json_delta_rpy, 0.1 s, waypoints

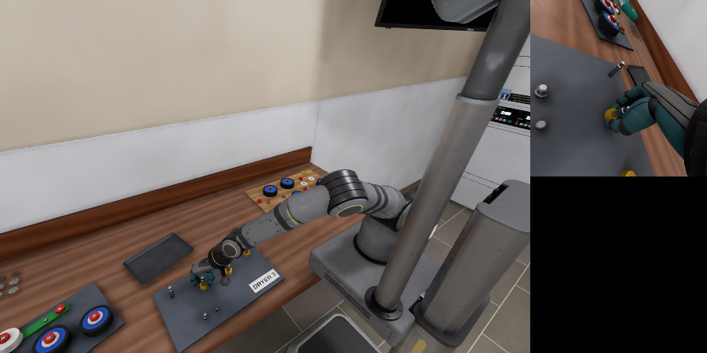R 316 490 851, 0 0 -100, 71 70 0, 16, tips 13 24 104, 17 55 105, 3 52 105. Base. Camera -183 633 1540, 69 -51 -51, -58 -81 3

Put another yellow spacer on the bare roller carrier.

{"arm": {"position": {"x": 0.0, "y": 0.0, "z": 6.0}, "rotation": {"roll": -0.2, "pitch": 0.1, "yaw": -0.4}, "thumb": {"thumb_x": 0.0, "thumb_y": -1.0, "thumb_z": 0.0}}, "base": {"forward": -0.1, "left": 0.3, "turn_left": 0.0}}
